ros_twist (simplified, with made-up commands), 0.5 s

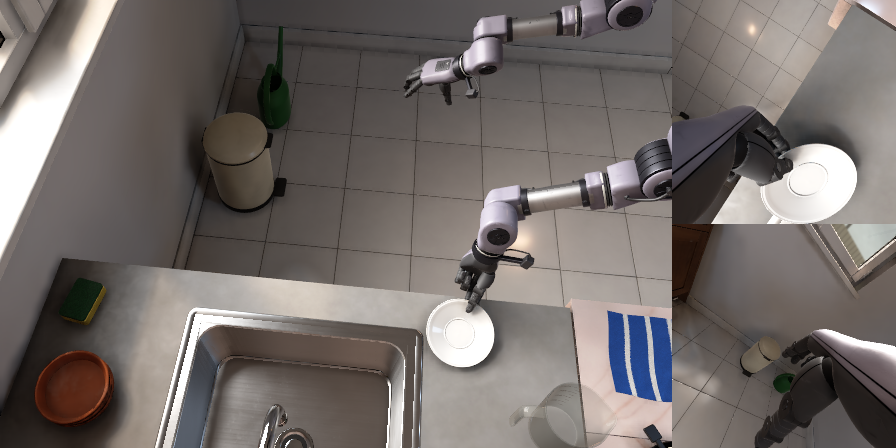R 509 -169 919, 7 -16 -98, 99 -10 9, 96, tips 15 -12 123, 26 105 124, 5 106 125, -16 106 122, -40 102 103. L 376 431 899, 24 77 -58, 18 56 81, 0, tips 15 -43 123, 21 -55 125, 5 -55 124, -11 -40 59, -27 -38 54. Base. Camera 609 969 2104, 7 -51 -86, -99 -14 0

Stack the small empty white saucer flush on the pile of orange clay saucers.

right_twist: {linear: {x: 0.000, y: 0.000, z: 0.000}, angular: {x: 0.00, y: 0.00, z: 0.00}}
right_gripper: {position: 0.096}
right_thumb: {thumb_x: 0.000, thumb_y: 0.000, thumb_z: 0.000}
right_index: {index_x: 0.000, index_y: 0.000, index_z: 0.000}
right_middle: {middle_x: 0.000, middle_y: 0.000, middle_z: 0.000}
right_ring: {ring_x: 0.000, ring_y: 0.000, ring_z: 0.000}
right_little: {little_x: 0.000, little_y: 0.000, little_z: 0.000}
left_twist: {linear: {x: -0.001, y: -0.006, z: 0.075}, angular: {x: 0.54, y: -0.17, z: -0.01}}
left_gripper: {position: 0.000}
left_thumb: {thumb_x: 0.000, thumb_y: 0.000, thumb_z: 0.000}
left_index: {index_x: 0.000, index_y: 0.000, index_z: 0.000}
left_middle: {middle_x: 0.000, middle_y: 0.000, middle_z: 0.000}
left_ring: {ring_x: 0.000, ring_y: -0.002, ring_z: -0.003}
left_little: {little_x: -0.001, little_y: -0.002, little_z: -0.004}
cmd_vel: {linear: {x: 0.000, y: 0.000}, angular: {z: 0.000}}
